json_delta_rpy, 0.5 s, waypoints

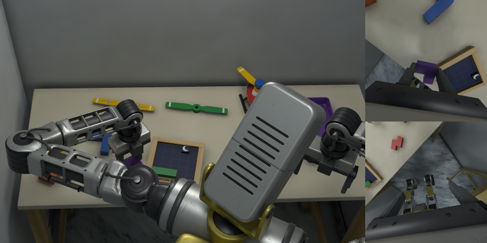R 313 -137 299, 0 0 -100, 0 -100 0, 110. L 272 380 89, 0 1 -100, 87 -49 -1, 50. Base. Camera -560 -125 1448, 59 25 -77, 44 -90 5

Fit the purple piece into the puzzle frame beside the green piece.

{"left": {"position": {"x": 23.5, "y": -31.1, "z": 4.7}, "rotation": {"roll": -0.1, "pitch": 0.1, "yaw": 47.1}, "grip": 0.35}, "base": {"forward": -0.1, "left": 0.0, "turn_left": 0.0}}
